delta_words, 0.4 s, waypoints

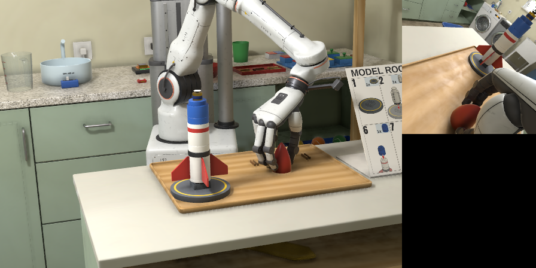R 195 568 1694, 1 100 0, -83 1 -56, 41, tips 22 34 176, 34 97 178, 9 95 178, -14 57 90, -30 56 81. Base. Camera 602, -1 28 96, 100 3 0

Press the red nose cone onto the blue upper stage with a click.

R up 23 tipaway 0 close 15t503539487i497478494m499479492r500501494l500502495 B500500500
